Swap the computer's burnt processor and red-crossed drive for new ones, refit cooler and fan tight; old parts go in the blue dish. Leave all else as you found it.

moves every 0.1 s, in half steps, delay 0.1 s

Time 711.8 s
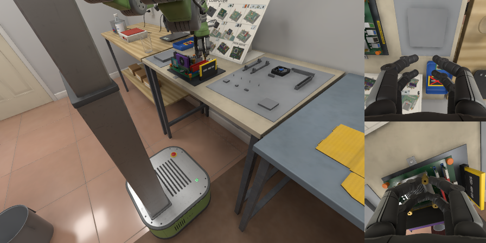C542 R514583464500600500515500401009t518487646i518513646m482505644r482494644e498524388 L476563526500600500443500582028t518522646i518478647m482477647r482522646e444518458

R507498514502620499500
R510498513502622499500
R513500509500622500500
R515498508500620500500
R517498503500620500500
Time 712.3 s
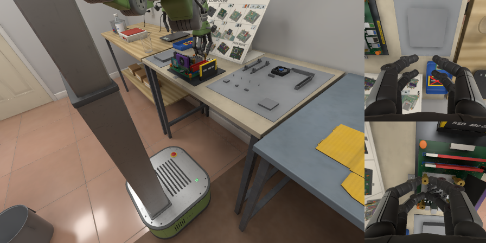C542 R516583468500600500418500442009t518487646i518513646m482505644r482494644e499525393 L476563526500600500443500582028t518522646i518478647m482477647r482522646e444518458

R520498500502622499500
R518498496500622500500t500511495i500482492m500490495r500510495
R518498491500622500500
R516498488500620500500
R513498485500620500500
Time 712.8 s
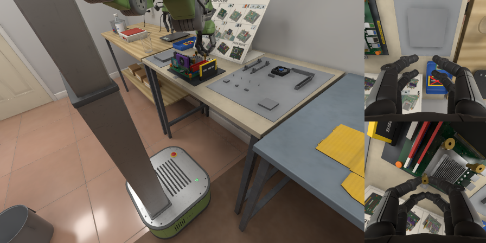C542 R521583469500600500412500547010t518487646i518513646m482505644r482494644e501526394 L476563526500600500443500582028t518522646i518478647m482477647r482522646e444518458

R509498482500620500500
R506498480500622500500t500512494i500481491m500489494r500511494
R501500479500622500500
R500500480500612500500t500509496i500485494m500491496r500509496
R498498486500570500500t500503499i500495498m500497499r500503499
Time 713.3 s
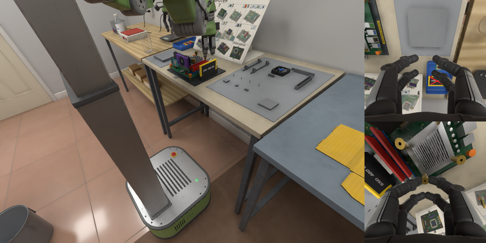C542 R523583465500600500503500600010t518487646i518513646m482505644r482494643e501529391 L476563526500600500443500582028t518522646i518478647m482477647r482522646e444518458

R499498494500518500500t500499500i500501500m500501500r500499500
R502498504500456500500t500499500i500501500m500501500r500499500
R501498513500406500500t500498500i500501500m500502500r500498500
R499500516500382500500t500498500i500502500m500502500r500498500
R494500516500378500500t500497500i500503500m500503500r500497500
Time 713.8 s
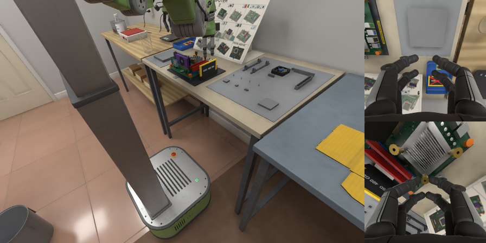C542 R523583465500600500501500600015t518485646i518515647m482507644r482492644e501529391 L476563526500600500443500582028t518522646i518478647m482477647r482522646e444518458

R491498513500378500500m500504500r500495500
R487498510500378500500m500507501r500494501
R484498508502378499500m500507502r500494502
R483498506502380499500m500506502r500495502
R482498500500380500500
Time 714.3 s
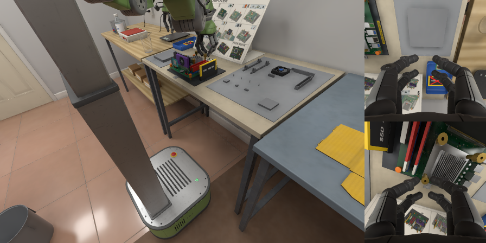C542 R520583469500600500410500544020t518482646i518518647m482514645r482486645e501526394 L476563526500600500443500582028t518522646i518478647m482477647r482522646e444518458

R480498496500380500500r500498501
R481498493500378500500
R484498490500378500500m500501500r500499500
R486500484500380500500
R490500483500380500500
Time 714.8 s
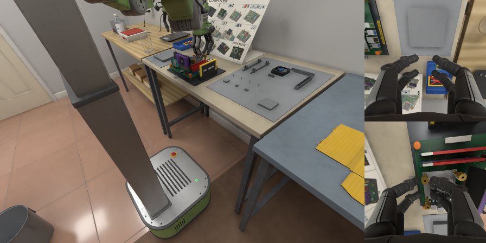C542 R516583468500600500420500440020t518482646i518518647m482518646r482482647e499525393 L476563526500600500443500582028t518522646i518478647m482477647r482522646e444518458

R493498481500380500500
R495498480500378500500
R499500478500378500500
R503500479500378500500
R507498481500380500500
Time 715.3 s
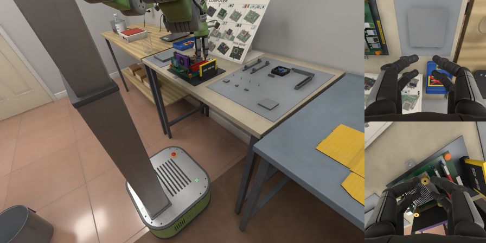C542 R514583464500600500518500402020t518482646i518518647m482518646r482482646e498525388 L476563526500600500443500582028t518522646i518478647m482477647r482522646e444518458

R510498484500380500500t500502500i500498500m500498500r500502500
R514498487500378500500t500503499i500495498m500495499r500504499
R515500489500388500500t500501500i500498500m500498500r500501500
R510500493500430500500t500504500i500496500m500496500r500504500
R505500496500474500500m500496501
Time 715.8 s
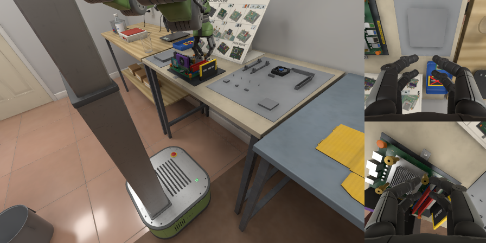C542 R517583461500600500595500470015t518484646i518515646m482515646r482484646e498523385 L476563526500600500443500582028t518522646i518478647m482477647r482522646e444518458

Rt500504500i500496500r500504500
Rt500503498i500494497m500495497r500505498
Rt500509496i500487494m500489494r500511495
Rt500513494i500481491m500484492r500516492
R499496498500508500500m500488494r500512494
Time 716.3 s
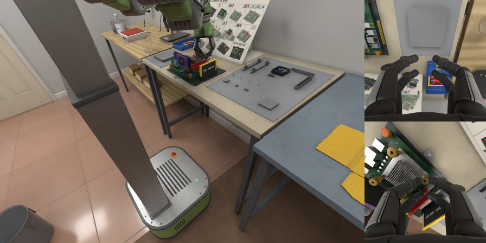C542 R518583460500600500598500481011t518486646i518513646m482508644r482492644e498522385 L476563526500600500443500582028t518522646i518478647m482477647r482522646e444518458

R492496502500548500500t500513494i500482492m500489495r500511495
R486496504500594500500
R484496508500616500500
R485498511502620499500
R489498514502620499500
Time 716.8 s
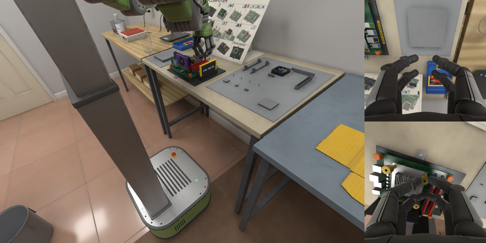C542 R515583462500600500573500432010t518487646i518512646m482505643r482494643e498524386 L476563526500600500443500582028t518522646i518478647m482477647r482522646e444518458

R493496514500622500500
R499496516500622500500
R503498516500622500500
R507496514502622499500
R510496513502620499500
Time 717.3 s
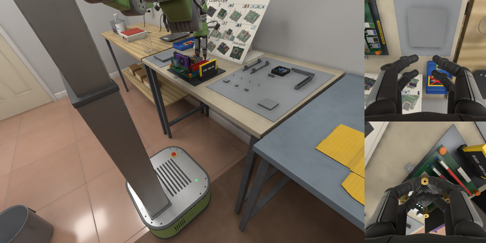C542 R514583466500600500471500404010t518487646i518512646m482505643r482494643e498525391 L476563526500600500443500582028t518522646i518478647m482477647r482522646e444518458

R513498509500620500500
R517496508500622500500
R517496503500622500500
R518498500499622498500
R518498496499622498500
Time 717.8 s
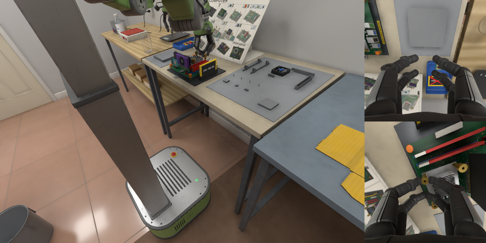C542 R518583469500600500401500483010t518487646i518512646m482505643r482494643e500525394 L476563526500600500443500582028t518522646i518478647m482477647r482522646e444518458

R517496490500620500500
R516496486502620499500
R513498485500622500500
R509498482500622500500
R506496480500620500500
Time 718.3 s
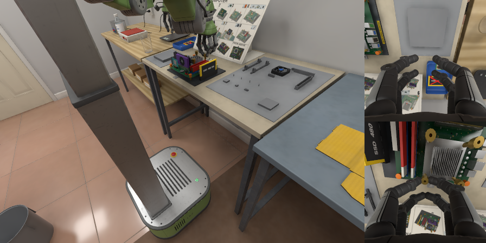C542 R522583467500600500441500581010t518487646i518512646m482505643r482494643e501527393 L476563526500600500443500582028t518522646i518478647m482477647r482522646e444518458

R501496479500622500500
R498498481500612500500t501510496i500486494m500492496r500508496
R498496486500572500500t500503499i500495498m500497499r500503499
R499498494500518500500t500499500i500501500m500501500r500499500
R500498504500454500500t500499500i500501500m500501500r500499500
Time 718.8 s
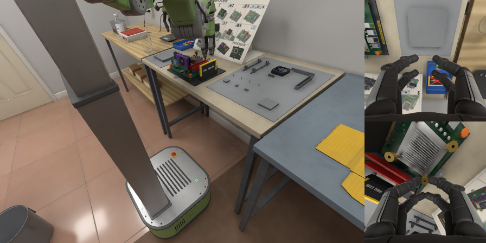C542 R523583463500600500533500594011t518487646i518513646m482506643r482494643e501530389 L476563526500600500443500582028t518522646i518478647m482477647r482522646e444518458

R501498511500404500500t500498500i500501500m500502500r500498500
R498498514500382500500t500498500i500502500m500502500r500498500
R494498516500378500500m500502500
R492498515500378500500m500503500r500497500
R488498512500378500500i500502500m500506502r500494502
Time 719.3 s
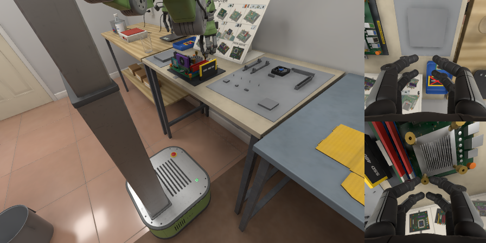C542 R522583467500600500457500590017t518483646i518516646m482508643r482491644e501528392 L476563526500600500443500582028t518522646i518478647m482477647r482522646e444518458

R484498508500380500500t500499500m500507502r500493502
R482500504500380500500m500507502r500494502
R482498500500380500500i500501500
R482498495500378500500m500503501r500498501
R483498492500378500500t500499500
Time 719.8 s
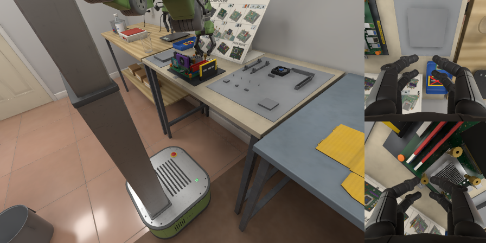C542 R518583469500600500400500502020t518482646i518518646m482517646r482483646e500526394 L476563526500600500443500582028t518522646i518478647m482477647r482522646e444518458

R484500490500378500500m500501501
R484498485500380500500r500499500
R487498482500380500500
R492500479500378500500
R497500479500378500500
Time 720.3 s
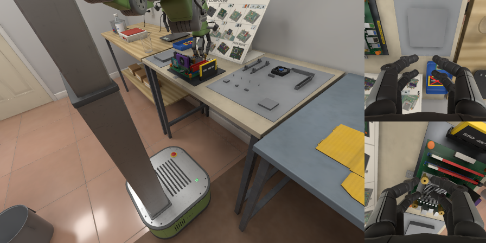C542 R514583467500600500453500411021t518481646i518518646m482518647r482482646e498525391 L476563526500600500443500582028t518522646i518478647m482477647r482522646e444518458

R500498480500380500500
R504498480500378500500
R507498481500378500500
R512500483500378500500t500502500i500498500m500498500r500502500
R514500487500380500500i500497499m500496499r500503499
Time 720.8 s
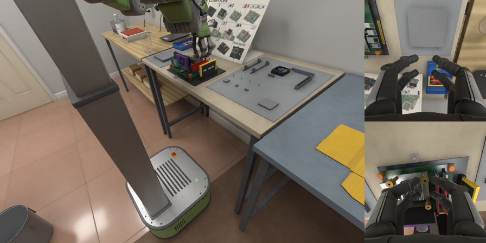C542 R515583462500600500559500419021t518481646i518518646m482518647r482481646e498525387 L476563526500600500443500582028t518522646i518478647m482477647r482522646e444518458

R515498489500388500500t500505498i500491497m500490497r500509497
R510498493500428500500t500503500i500496500m500496500r500503500e504482498 Le501502502
Rt500503501i500502501m500498501r500502501
Rt500497501r500501502
Rt500501499i500495498m500496498r500503499
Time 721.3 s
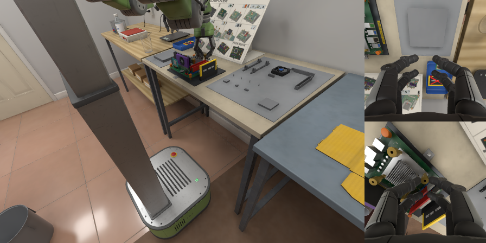C542 R518583460500600500598500482014t518485646i518515646m482512646r482487646e498521385 L476563526500600500443500582028t518522646i518478647m482477647r482522646e444518458

Rt500509496i500485495m500487495r500511495
Rt500514495i500479492m500481492r500517492
R497498499500508500500m500485493
R491498500500550500500t500512495i500481492
R486498504500594500500
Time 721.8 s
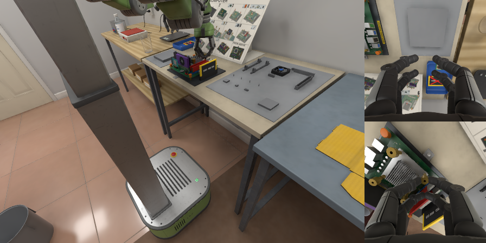C542 R518583460500600500598500480010t518487646i518513646m482504644r482493644e498522385 L476563526500600500443500582028t518522646i518478647m482477647r482522646e444518458

R484498508500616500500
R485498511500620500500t501512495
R489498514502622499500
R494498516502622499500
R499498516500622500500
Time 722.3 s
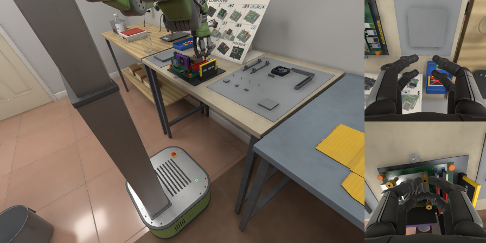C542 R514583463500600500537500407010t518487646i518513646m482504644r482493644e498524388 L476563526500600500443500582028t518522646i518478647m482477647r482522646e444518458

R503498516500620500500
R507498514500620500500
R510498513502622499500
R513498509502622499500
R514498507500622500500
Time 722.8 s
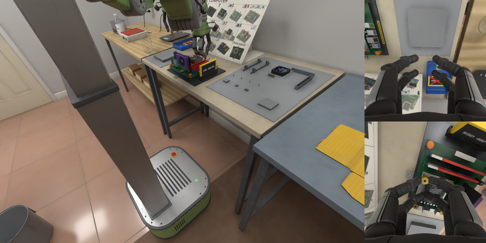C542 R515583468500600500433500426010t518487646i518513646m482504644r482493644e499524392 L476563526500600500443500582028t518522646i518478647m482477647r482522646e444518458

R517498503500622500500
R519498498500620500500
R517498494500622500500
R518498491500622500500
R516498488500622500500
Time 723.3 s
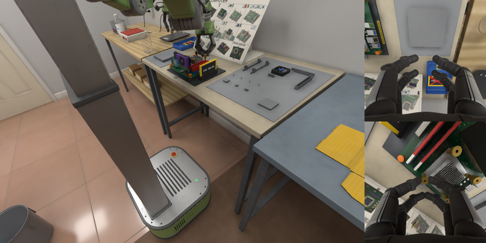C542 R520583469500600500404500527010t518487646i518512646m482504644r482493644e501525394 L476563526500600500443500582028t518522646i518478647m482477647r482522646e444518458

R512498483500620500500
R509498481499620498500
R506498480499622498500
R501498479500622500500
R497498479500612500500t500509496i500486494m500491496r500509496
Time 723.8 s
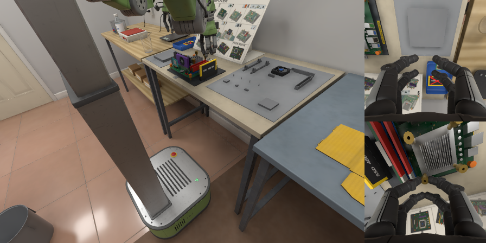C542 R523583466500600500481500598010t518487646i518512646m482504644r482493644e501527391 L476563526500600500443500582028t518522646i518478647m482477647r482522646e444518458

R498498486500570500500t500503499i500495498m500497499r500503499
R497498495500518500500t500499500i500501500m500501500r500499500
R500498504500454500500t500499500i500501500m500501500r500499500
R501498513500406500500t500498500i500501500m500502500r500498500
R498500514500382500500t500498500i500501500m500502500r500498500
